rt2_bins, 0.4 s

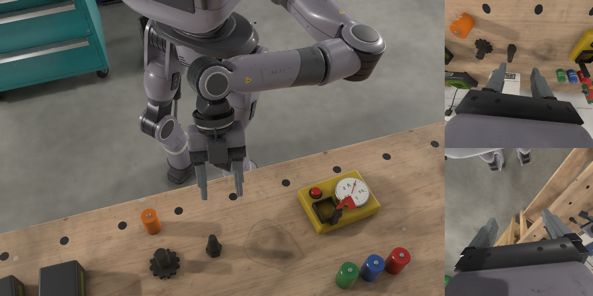R 302 54 365, 0 0 -100, 0 100 0, 94. L 510 390 140, 37 27 -89, -57 82 1, 52. Camera 832 607 814, -49 -32 -82, -50 87 -4

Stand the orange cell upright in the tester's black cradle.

0 128 128 128 128 128 128 0 168 75 119 127 131 129 113
